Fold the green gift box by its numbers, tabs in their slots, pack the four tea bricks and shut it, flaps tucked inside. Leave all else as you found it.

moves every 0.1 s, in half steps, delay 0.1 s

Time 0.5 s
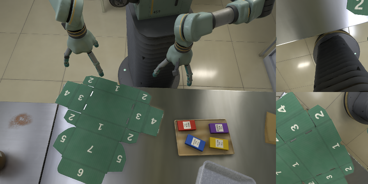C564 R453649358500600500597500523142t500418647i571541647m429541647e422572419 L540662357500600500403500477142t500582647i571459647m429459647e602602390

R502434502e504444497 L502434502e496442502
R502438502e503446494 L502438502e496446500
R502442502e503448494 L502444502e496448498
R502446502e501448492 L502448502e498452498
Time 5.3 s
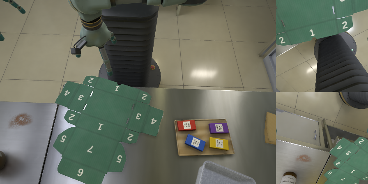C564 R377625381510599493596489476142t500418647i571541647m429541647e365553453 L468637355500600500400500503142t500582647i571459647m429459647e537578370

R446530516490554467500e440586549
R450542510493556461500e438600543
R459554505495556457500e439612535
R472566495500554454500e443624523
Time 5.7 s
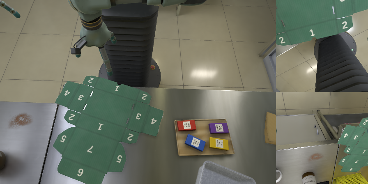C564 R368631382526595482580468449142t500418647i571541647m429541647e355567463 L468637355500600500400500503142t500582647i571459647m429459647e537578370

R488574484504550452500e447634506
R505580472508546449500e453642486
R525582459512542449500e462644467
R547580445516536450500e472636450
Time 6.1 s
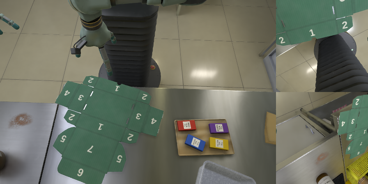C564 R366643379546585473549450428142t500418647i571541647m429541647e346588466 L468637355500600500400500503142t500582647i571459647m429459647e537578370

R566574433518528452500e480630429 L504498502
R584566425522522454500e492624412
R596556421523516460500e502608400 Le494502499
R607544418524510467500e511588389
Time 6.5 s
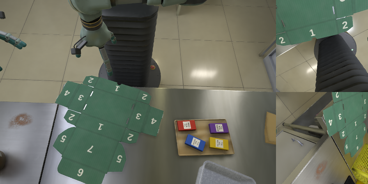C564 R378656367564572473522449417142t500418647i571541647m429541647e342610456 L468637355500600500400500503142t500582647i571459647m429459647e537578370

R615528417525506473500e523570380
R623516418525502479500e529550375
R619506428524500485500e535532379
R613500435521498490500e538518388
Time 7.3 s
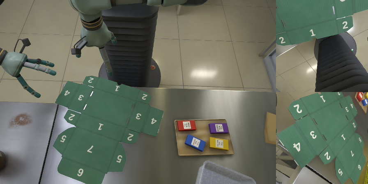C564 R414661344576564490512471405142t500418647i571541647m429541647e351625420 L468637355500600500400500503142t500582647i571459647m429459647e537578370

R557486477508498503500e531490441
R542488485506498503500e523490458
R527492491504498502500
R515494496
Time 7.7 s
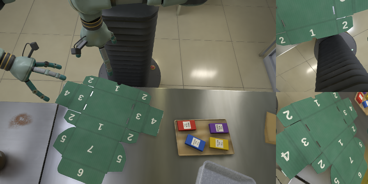C564 R423659340575566494514476404142t500418647i571541647m429541647e355623411 L468637355500600500400500503142t500582647i571459647m429459647e537578370

hold
hold
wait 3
R505494505
hold
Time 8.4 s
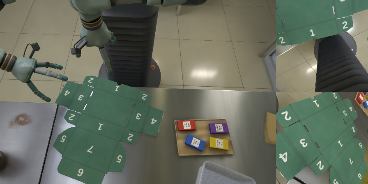C564 R424659339575566495514477404142t500418647i571541647m429541647e356622409 L468637355500600500400500503142t500582647i571459647m429459647e537578370

hold
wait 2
Lt500502499i502499499m498499499
Lt500510495i509495495m491495495
Lt500519488i517490489m483490489
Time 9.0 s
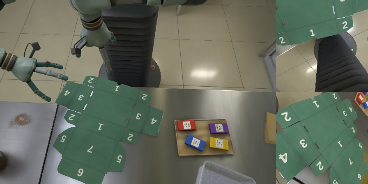C564 R424659339575566495514477404142t500418647i571541647m429541647e356622409 L468637355500600500400500503142t500582646i571459646m429459646e537578370

Lt500522484i521488485m479488485
Lt500518485i516491486m484491486
hold
Lt500503497
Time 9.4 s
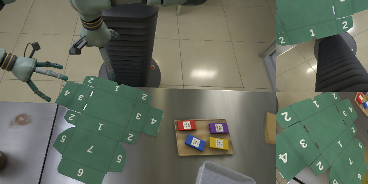C564 R424659339575566495514477404142t500418647i571541647m429541647e356622409 L468637355500600500400500503142t500606630i592447633m408447633e537578370

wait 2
Rt500498499i502501499m498501499 Li503498498
Rt500490495i509505495m491505495
Rt500481488i517510489m483510489
Rt500476483i521512484m479512484
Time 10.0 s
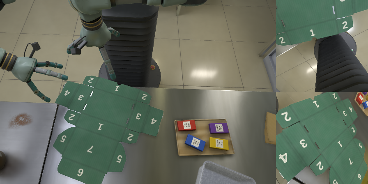C564 R424659339575566495514477404142t500412644i576544644m424544644e356622409 L468637355500600500400500503142t500609627i596445629m407447631e537578370

Rt500482485i517510486m483510486
Rt500492491
Rt500498497
hold
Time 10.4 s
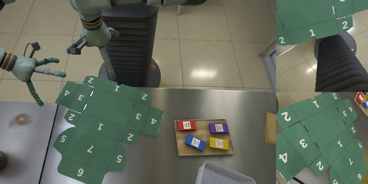C564 R424659339575566495514477404142t500392628i595555629m405555629e356622409 L468637355500600500400500503142t500609627i596445629m407447631e537578370

Rt500501501i499500500m501500500 Lt500499501i499501501m499500500
R504506502t500510509i491495506m509495506 L510502497500494500500t500491507i491505506m509505506
R508524503t500512510i489493508m511493508 L526512489500482500500t500488509i488507508m511506508
R514550500t500512509i489493508m511493508 L547526475502466500500t500489508i490505506m510506507
R525576497t500513509i490494508m510494508 L567540462502448500500t500488509i491505507m509505507
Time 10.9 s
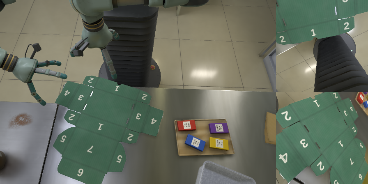C564 R424661339575566495514477404142t500401636i587550635m413550635e356623409 L470638354500600500400500498142t500600635i586450635m415451637e538579370

R529584493t500511507i489494508m511494508 L580550451504434498500t500490507i490506508m511506508
R529574495t500510506i490494507m510494507 L583554446504428498500t500490507i490506508m510506508
R518548498t500508504i490494506m510494506 L581556443504426498500t500491505i489506506m511506505
R510524501t500507503i491495504m509495504 L578556441502426496500t500491504i489506504m512507503
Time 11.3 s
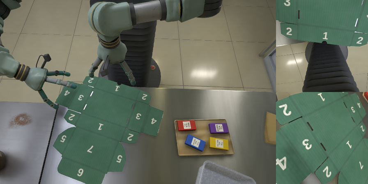C564 R429674338575566495514477404142t500415645i575543644m425543644e359629407 L482647345500600503408501462142t500587644i575456644m426457645e548585368

Rt500506501i492496502m508495502 L574556440502424496500t500492502i490506502m511506501
Rt500505500 L568554436502424496500t500494501i490506501m508505500
Rt500505500i496498500m504498500 L567554431502424496500t500495500i496503500m503502499
Rt500502501i497498500m503498500 L563554427502426496500t500493500i496502500m502501500
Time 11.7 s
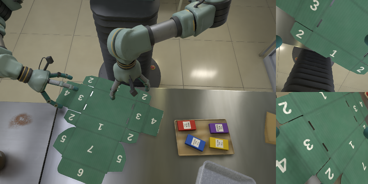C564 R429677338575566495514477404135t500423646i565538647m435537647e359630407 L494657334500600505433504426130t500577647i562464647m439465647e555592367

Rt500506503i485491502m515491502 L562556423503426494500t500497501i495503501m505502501
Rt500501500i499499500m501500500 L558556418503426494500t500488503i480512502m520511502
Rt500508501i491495502m509495502 L551566424503432494500t500497500i499500500m500500499
Rt500500498i506504498m494504498 L542584435503442494500i500500499m499500499
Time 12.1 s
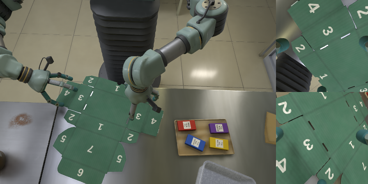C564 R429677338575566495514477404121t500428648i558533648m442533648e359630407 L504666321501600508471507405106t500567649i551471648m450471648e556600365

L529592457500462496500t500502498i509495498m490494498
L517584478500480498500t500501499
L507558493
Lm498499500
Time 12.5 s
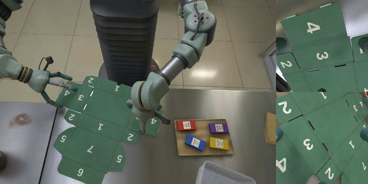C564 R429677338575566495514477404127t500428646i562536646m438536646e359630407 L509681313501600509493509401119t500568647i558467647m442466647e551610364

Ri501500500 L502510504
hold
hold
hold
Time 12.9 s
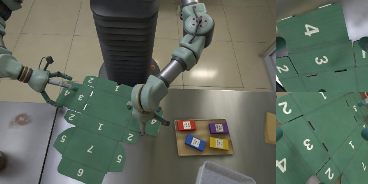C564 R429677338575566495514477404129t500428646i563536646m438536646e359630407 L509684313501600509493509401121t500569647i559466647m440465647e551613363

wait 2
L503494504
hold
L505494505
L503496504
hold
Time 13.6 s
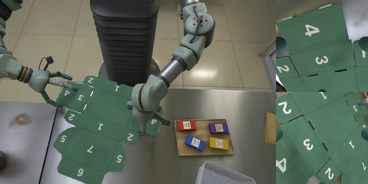C564 R429677338575566495514477404129t500428646i563536646m438536646e359630407 L509684313501600509493509401121t500569647i559466647m440465647e551613364

hold
R502510502500502500500 L499512506
R504524500 L499526508
R504532502 L499536510
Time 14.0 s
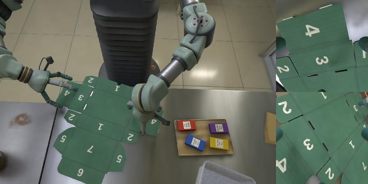C564 R429677338575566495514477404129t500428646i563536646m438536646e359630407 L509684313501600509493509401121t500569647i559466647m440465647e551613364

R506532503 L499534508
R504526502 L499530508
R505522505 L501524508
R511514509 L502514518
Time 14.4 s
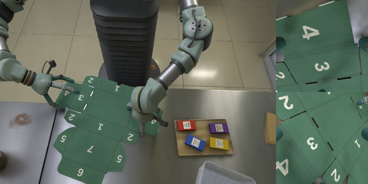C564 R429683338575566495513477404129t500428646i563536646m438536646e360633407 L508691314501600509493509401121t500569647i559466647m440465647e551617364

R518506516 L505506529
R522498519498500496500 L510500535
R520496517499502494500 L518498536
R518496516497502492500 L525498539
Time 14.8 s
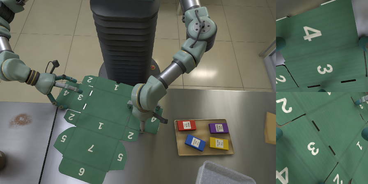C564 R432685340576565494513476404129t500428646i563536646m437536646e360634408 L509692318501600509493509401121t500569647i559466647m440465647e555617364

R518496516497502490500 L529498544t500499500
R520496519497502488500 L534496552
R524496519498502486500 L537496559500498500500
R526496521496502485500 L541496563
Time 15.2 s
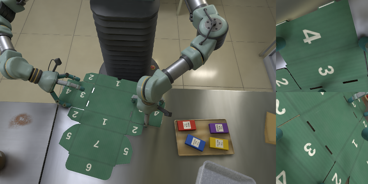C564 R435684342579560492510474404129t500428646i563536646m437536646e359636410 L514692325501600509493509401121t500569647i559466647m440465647e564617366

R527496523496502483500 L541498563e562506522
R527496523496502483500 L541498563
R528496521498502486500 L539498563
R526496519498502486500 L537500561
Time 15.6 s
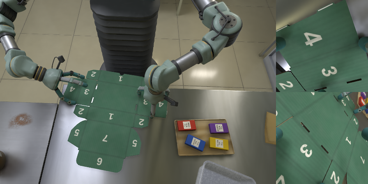C564 R439684346585552490507472404129t500428646i563536646m437536646e358639413 L520692336501600508494508401121t500568647i559466647m440465647e575617369

R524498519497502488500 L534498554
R520496517497502488500 L528498548
R518498514497502490500 L523498539
R515498512 L518498530
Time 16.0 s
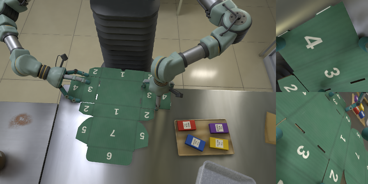C564 R443684348588546488503470405129t500428646i563536646m437536646e357642416 L525692344501600508494508401121t500569647i559466647m440465647e584617373

R511498509 L512498522
R505496505500500498500
L503498506
hold
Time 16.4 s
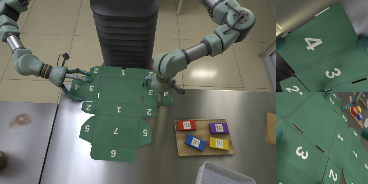C564 R444684349589544488502469405129t500428646i563536646m437536646e357643417 L527692347501600508494508401121t500569647i559466647m440465647e587617375

hold
R494482497 L500482498
R486466496496500500500 L494466497
R479454510488500501500 L462460501498500502500
R476456533476500499500 L424466513494500501500
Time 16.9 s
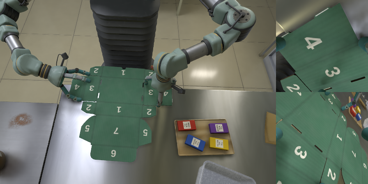C564 R444682349589543488502469405129t500428646i563536646m437536646e357642417 L527690347501600509494509401121t500568647i559466647m440465647e587615375

R475464555466502498500 L388476523492500501500
R477474570460502497500 L371484531490500501500
R479480578458502499500 L365490534492500501500
R482484578458502499500 L367496534492500501500
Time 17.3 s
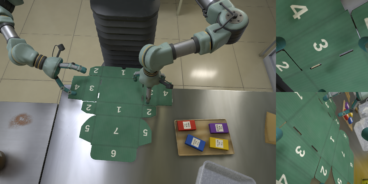C564 R439676355589540480501454411129t500428646i563536646m437536646e351638427 L512686349500600505494505400121t500568647i559466647m440465647e577614370

R485486573460502501500 L388510529494500501500
R488492563466502500500 L415524522494498501500
R495510544476502501500 L450536512
R501534526486504498500 L479540508
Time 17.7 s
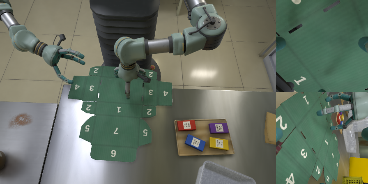C564 R436673367589534470500435424129t500428646i563536646m437536646e346634441 L491687354500600501494501400121t500568647i559466647m440465647e560616365

R507556513492506499500 L496536503
R511568507494506499500 L502530502
R530556506496506500500 L502522502498502496500
R550538504 L502518502499502492500
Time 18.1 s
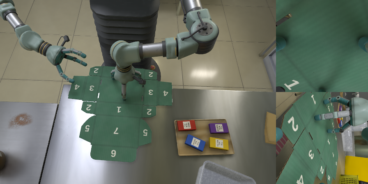C564 R436681370588532465497429429129t500428646i563536646m437536646e346637445 L488693355500600500495500400121t500568647i559466646m441465647e557621365

R570518500 L502518502499502490500
R581508498 Lm500501501
R583502494 Lt500501500
R583496496 L502518502501500494500t500501500
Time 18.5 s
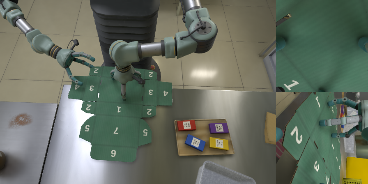C564 R446686371588531463496429430129t500428646i563536646m437536646e349644440 L488693355502600499494499400121t500568647i559466646m440465646e556620364

R569486494504500498500
R552476490509500495500 Lm501502502
R528464483517498492500 Lm500503502
R513458475521496490500t500502501
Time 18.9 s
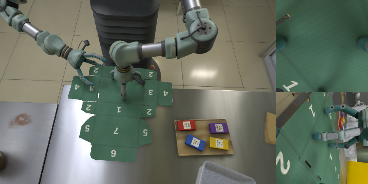C564 R458685370588531464495430429130t500426646i563536646m437536646e352643429 L488693355501600500495500400121t500568647i559466646m441464646e556621364

R504456464526492489500 Lt500501500
R504458454524490489500t500505502 Lm500504502
R502464446521490490500t500507502 Lm499504502
R503470440517492492500t500509503
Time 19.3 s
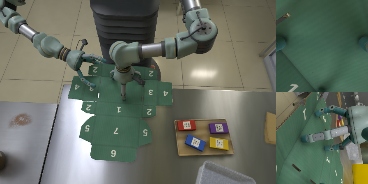C564 R460679365591530472495440420133t500422645i563536646m437536646e353641424 L488693355500600500494501400121t500569647i559466646m442465646e556621365

R503484440517490494500t500510503
R504496450517488496500t500510503
R501506478512492497500t500510502
R495514505506496499500t500509502 Lt500499500m499503501
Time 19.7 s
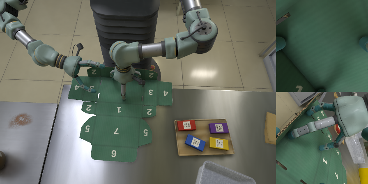C564 R460676357594530482499450413131t500425646i563536646m437536646e357642416 L488693355500600500494500400121t500569646i559466646m441466647e556621365

R488520533t500508502
R476524546
R451518540496496500500 Lm499503501
R424510527496490500500t500502500
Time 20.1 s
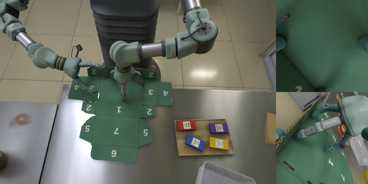C564 R459679359594530484500453412127t500431648i563536646m437536646e356643418 L488693355500600500494500400121t500569646i559466646m441466647e556621365

R405502517496486500500t500500499 L503518504491498493500t500499501m498503501
R403496506496486500500t500498499 L503516506485500494500
R425490485498488500500t500497499 L503514506478500497500
R455484458502490500500t500497499 L505512507476500497500
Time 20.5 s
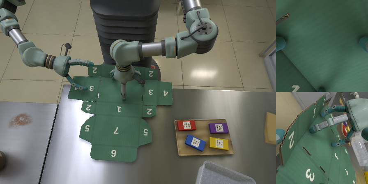C564 R445681364595529489505451413126t500432648i563536646m437536646e352641426 L488693355500600496494496400121t500569647i559466646m441465647e557621365

R473476426504490500500 L505510507474498499500t500498500m498503501
R479474405506490501500t500498500 L505508505476498499500
R484484399510490503500t500498500 L504508502484498500500
R493500407511492505500 Li500500501
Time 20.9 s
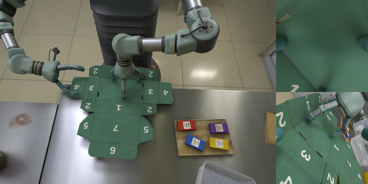C564 R438679356595529495510452413128t500429647i563536646m437536646e355640419 L488693355499599484494484401121t500569647i559466646m441466647e558620365

R511520425513494506500
R529530443513496508500
R552524466509496505500 Lm500502500
R573512481503494504500
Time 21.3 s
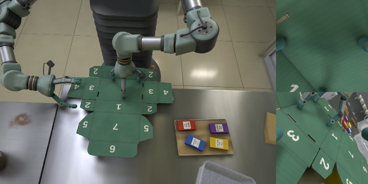C564 R438680340595532502516459410129t500427647i563536646m437536646e365642405 L488693355499598479494479402122t500568646i560465647m439467647e557619365

R584502492502492504500
R587498496500492504500 Lm501501500
R581496498500492502500 Lt500499501
R571496498500492502500m500500501 L506510501500500500500
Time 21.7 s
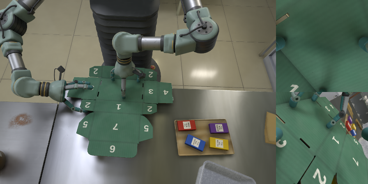C564 R450682338594534507521461410129t500427647i563536646m437536646e371643398 L488693355499598479494479402122t500569646i560465647m439467647e557619365

R546496500500492500500 L506510501506500499500m502501500
R522496503498494498500 L504512498515500496500
R507496507498494496500 L504514497521500494500m503500500
R501494508498494496500m503499501 L504516497525500495500
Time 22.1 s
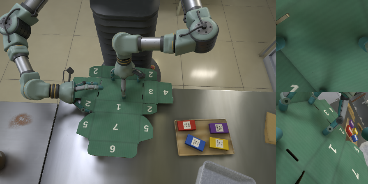C564 R458682337593535510524461411131t500427647i563536646m435537646e376644394 L488693355500598482494482402122t500569647i560466647m439467646e557619364

R501494508498494496500m505498501 L504518498525500493500
R499492508498492496500m507498502 L504520498525500493500t500499500i499501500m504500501
R498486516495488495500m509498502 L504520500519500492500
R495480526489484495500m511498503
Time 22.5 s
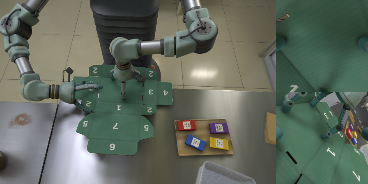C564 R458682338594533513526460412133t500427647i563536646m431537645e377644393 L488693355501600494494494400122t500568647i559466647m439466646e556620364

R495472540487484494500m512497503 Li500500499m505501502
R498470552487486494500m514496504
R501474561489490495500m514495504 Li501499500
R501486559491494495500m515494504 Lt500501500
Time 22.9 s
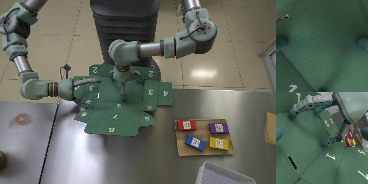C564 R457679343593531518532454417134t500427647i563536646m432540645e374643395 L488693354502600497495497400121t500568647i559466646m439465646e555620364

R498500534493496495500m516492504 Lm505502502
R495510505m516490504 Lm505502503
R497510492m514489504
Rm512490503 Lt500500501
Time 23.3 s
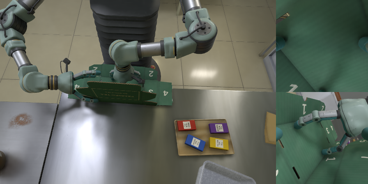C564 R456678348594530518532449420130t500427647i563536646m438540646e370644399 L488693355501600498495498400122t500568646i560465647m440466646e556620364

Lm506501502
Rm506492502
Rm505491502 Lt500501500m506502502
Rm504491502
R498506496m503491502 Lm506502502
